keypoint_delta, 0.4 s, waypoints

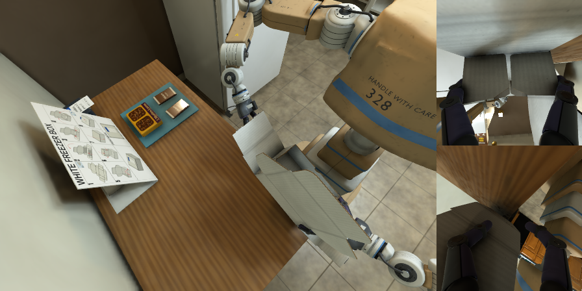R 98 648 355, 38 62 -68, 48 50 72, 60, tips 0 -39 146, 0 37 146. L 273 700 110, -63 37 68, -74 -4 -67, 126, tips 0 85 139, 0 -81 141. Base. Camera 1574, -7 89 45, 100 8 0

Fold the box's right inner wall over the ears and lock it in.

R476526520498519507525492515t500499500i500501500 L500500500500500499500501499t500466511i500554509 B500500500
